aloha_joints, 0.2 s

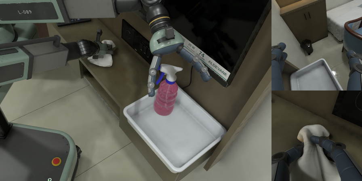R joints -55 70 121 43 -24 29, 390 439 746, 21 78 -59, 98 -17 11, 6, tips 0 -21 143, 12 -6 143, -12 10 142. L joints -1 102 123 54 -71 9, 684 -25 1069, 42 -77 -48, -91 -34 -25, 126, tips 0 75 145, 12 -74 147, -12 -74 147. Torso joints 564. Camera 597 -493 1561, -3 65 -76, 99 14 8
[-0.014, 1.780, 0.123, 0.941, -1.243, 0.162, 1.00, 0.000, 0.075, 0.145, 0.012, -0.074, 0.147, -0.012, -0.074, 0.147, -0.964, 1.224, 0.121, 0.754, -0.415, 0.511, 0.05, 0.000, -0.021, 0.143, 0.012, -0.006, 0.143, -0.012, 0.010, 0.142, 0.564]

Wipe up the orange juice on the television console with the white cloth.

[-0.013, 1.780, 0.123, 0.941, -1.243, 0.162, 1.00, 0.000, 0.075, 0.145, 0.012, -0.074, 0.147, -0.012, -0.074, 0.147, -0.984, 1.223, 0.124, 0.742, -0.408, 0.531, 0.00, 0.000, -0.005, 0.136, 0.012, -0.018, 0.136, -0.012, 0.004, 0.140, 0.564]
